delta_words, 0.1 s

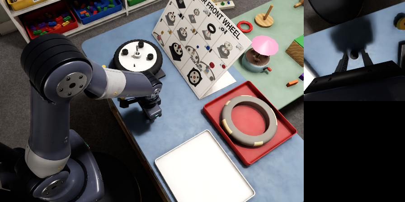R -11 826 380, -1 100 0, -51 0 86, 41. Base. Camera 843, 0 88 47, 100 0 0

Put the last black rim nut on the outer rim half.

R right 1 near 1 cw 1 close 40 B500500500
